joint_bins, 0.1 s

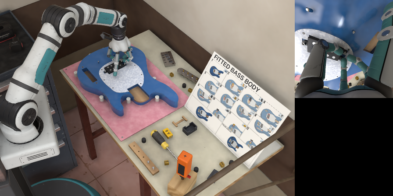R joints -40 50 77 0 53 53, 554 414 58, 0 0 -100, 97 -24 0, 18, tips 0 -17 133, 112 -36 129, 10 13 132, -10 14 133, -108 -36 133. Torso joints 665. Base. Camera 231 -989 1354, 21 64 -74, 94 -33 -2

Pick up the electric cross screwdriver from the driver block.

131 120 137 128 127 127 29 128 128 128 128 128 128 128 128 128 128 128 128 129 129 129 128 128 128 128
